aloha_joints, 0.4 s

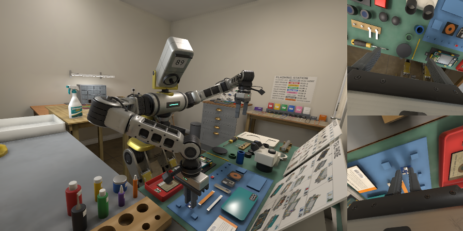R joints 103 58 -118 97 -80 68 -49, 458 -291 24, 2 12 -99, -99 11 0, 17. L joints 124 49 -100 99 -66 102 -129, 419 228 257, 0 0 -100, 0 -100 0, 110. Torso joints 336. Base. Camera 707 -707 430, -63 75 -22, 76 65 6
[2.160, 0.852, -1.752, 1.727, -1.148, 1.774, -2.257, 1.00, 1.795, 1.006, -2.055, 1.689, -1.389, 1.182, -0.849, 0.15, 0.336, 0.000, 0.000, 0.000]

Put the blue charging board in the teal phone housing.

[2.160, 0.852, -1.752, 1.727, -1.148, 1.774, -2.257, 1.00, 1.776, 1.005, -2.059, 1.690, -1.400, 1.165, -0.845, 0.10, 0.336, 0.000, 0.000, 0.000]
